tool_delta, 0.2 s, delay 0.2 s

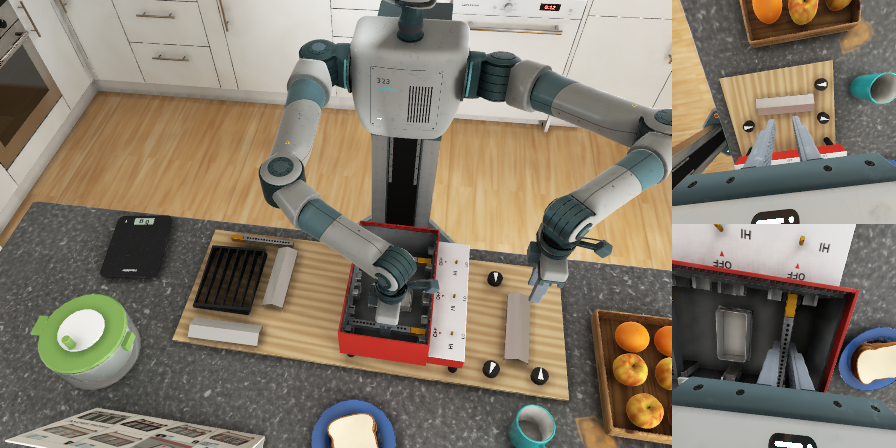R 57 1168 587, -4 100 1, -19 0 -98, 15. L 392 1072 621, 0 100 0, -18 0 -98, 32. Base. Camera 2193, -4 79 61, 100 5 0

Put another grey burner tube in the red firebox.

R499500496500500500517 L500500500500500500500 B500500500
